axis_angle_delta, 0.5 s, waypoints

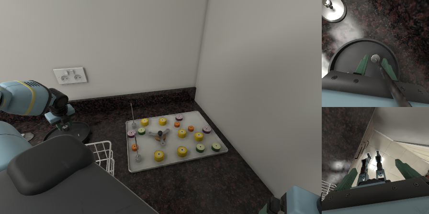R 278 -111 201, 0 0 -100, 0 -100 0, 110. L 257 795 46, 2 35 -94, 100 -5 0, 38. Base. Head 35 34. Camera 77 51 554, 68 47 -56, 57 -82 0

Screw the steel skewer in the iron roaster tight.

right position: 0.0 0.0 0.0
left position: 0.0 0.0 -1.2; rotation: 0.92 -0.35 -0.18 0.1
base: 0.0 0.0 0.0
head: -0.1 0.0
